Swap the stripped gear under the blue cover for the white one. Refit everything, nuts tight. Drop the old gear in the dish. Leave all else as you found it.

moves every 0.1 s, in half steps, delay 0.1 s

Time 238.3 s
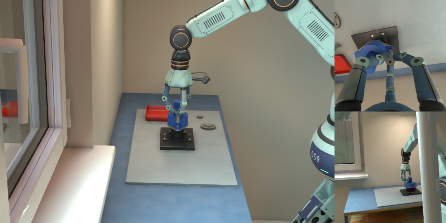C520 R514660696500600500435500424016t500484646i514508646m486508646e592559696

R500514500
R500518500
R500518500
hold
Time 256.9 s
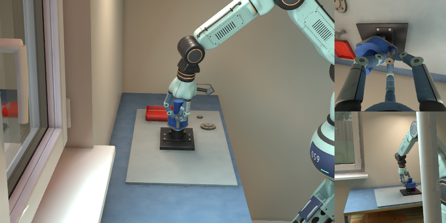C520 R514664695490597523439512421017t500482646i515508646m487508647e594557690

R497500499500618500500t500506498i492496496m508495496
R496500501500618500500t500507497i491496495m509495495
R496500501500608500500t500505497i493496496m508496496
R497498499500570500500t500502499i498499499m503499499
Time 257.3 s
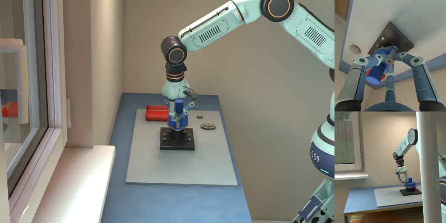C520 R514664696514597522401513504017t500482646i514508646m487508646e584568690

R500498500500518500500t500499500i501500500m499501500
R502498496501456502500t500497500i503502500m497502500
R504500495500408500500t500495500i504502500m496502500
R506500498500386500500m497502500
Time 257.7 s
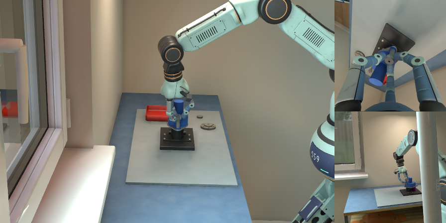C520 R514664695510597524401513492022t500480646i516509646m485509647e584568690

R506500501500382500500t500504500i496499500m504497500
R506498501500384500500t500504500i496499500m504497500
R503498501500392500500t500505500m504497500
R501500502500430500500t500504500i499499500m500500499
